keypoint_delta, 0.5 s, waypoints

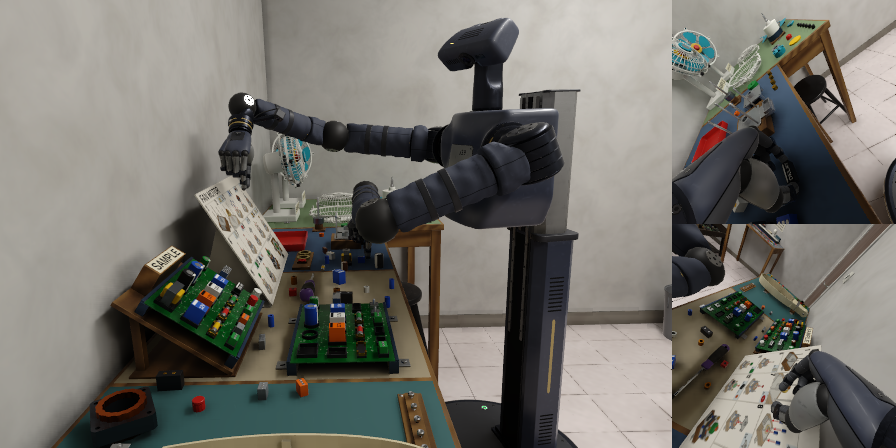R -235 138 1144, 0 100 0, -2 0 -100, 8, tips 15 31 124, 15 63 126, 7 44 74, -10 40 66, -21 39 59. L 83 382 1341, 0 100 0, 7 0 -100, 17, tips 15 -24 124, 15 -69 126, 6 -43 74, -10 -40 66, -21 -40 59. Base. Camera 401, -1 21 98, 100 3 0

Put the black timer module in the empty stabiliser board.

R500500500t500500500i500500500m500500501r500500501l500500500 L497477488500499516503500484t501490498i501511498m500500495r500500495l501500496
